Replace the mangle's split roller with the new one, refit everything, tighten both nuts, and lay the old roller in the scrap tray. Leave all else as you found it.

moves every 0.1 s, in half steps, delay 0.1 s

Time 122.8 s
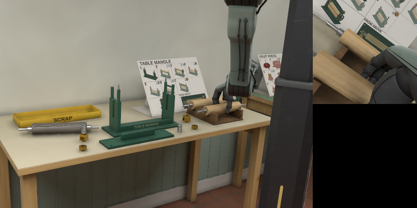C516 R589624686500600499446500584049t520522649i531590650m508589650r487548580e582570582

Rt500504500i500494500m500498500
Rt500504500i500499500m500500499
Rt500506499i499496499m500496498
Rt501520495i499489497m500488496r500500497
Rt503533490i498482495m500482494r500500496
Rt504536489i498480495m499480494
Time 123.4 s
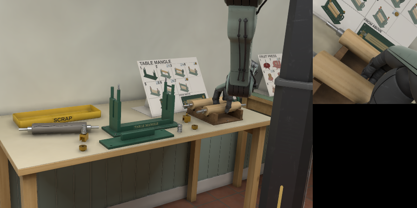C516 R589624686500600499446500584042t519526649i531586650m508587650r487548579e582570582

Rt503536489i498480495r500500496
hold
R501496498t504536488r500500497
R501490498r500501497
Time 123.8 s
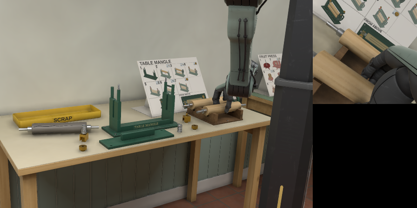C516 R589624686500600500446500584040t519526648i531585650m508585650r487548574e582570582

R500482500
R500468500m500481493r500501497
R500454500
R500430500t503536488r500501497
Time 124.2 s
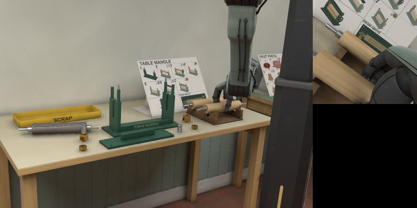C516 R589621686500600499446500584040t520527648i531585650m508585650r487549571e582570582

R496412498
R484406487
R468408473r500502499
R447424457
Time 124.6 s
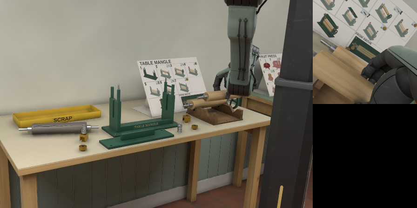C516 R588604685500600500447500585040t520527648i531585650m509585650r487550568e582569583

R431444444
R421460437
R420468434
R417474435
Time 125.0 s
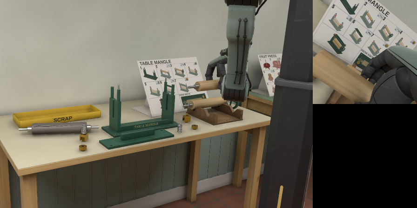C516 R573591673500600500447500585040t520527648i531585650m509585650r487552567e576574577

R414474436
R410476441
R408476445
R405474452
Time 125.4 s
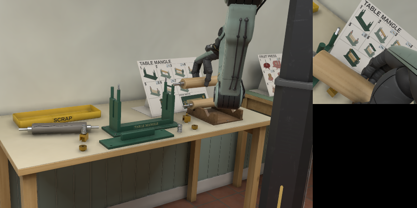C516 R555586660500600500447500585040t520527648i531585650m509585650r487552567e568579568

R403474458
R400476463
R399474467
R397472475
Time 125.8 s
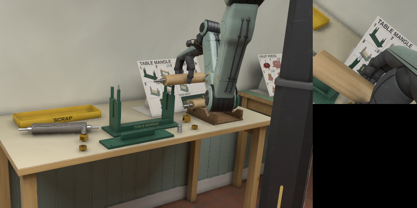C516 R533581650500600500447500585040t520527648i531585650m509585650r487552567e560581564

R398474479
R397478481
R396484483
R398498484
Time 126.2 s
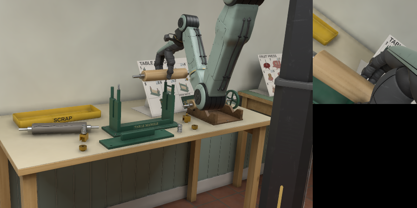C516 R510576645500600499447501585040t520527648i531585650m509585650r487552567e550579565

R407522483
R439556489
R474584495
R495582498501500503500
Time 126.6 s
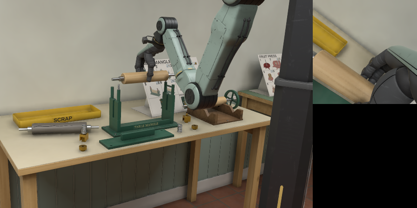C516 R490582642501600499447501585040t520527648i531585650m509585650r487552567e544579562

R503564499
R504534500
hold
hold
